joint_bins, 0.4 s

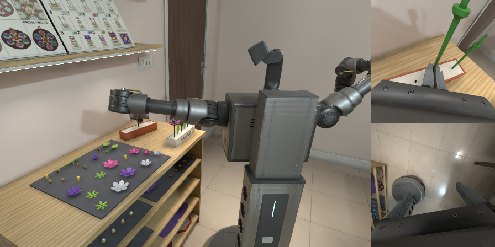R joints -5 128 3 117 -68 31 127, 361 -520 184, 0 0 -100, 0 -100 0, 110. L joints 45 107 -64 116 -19 -22 -69, 461 655 104, 78 24 -58, 29 -96 0, 5. Torso joints 601. Base. Camera -932 370 654, 92 -1 -38, -1 -100 1

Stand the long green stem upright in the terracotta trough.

128 128 128 128 128 128 128 255 126 126 122 128 136 126 125 0 128 128 128 128
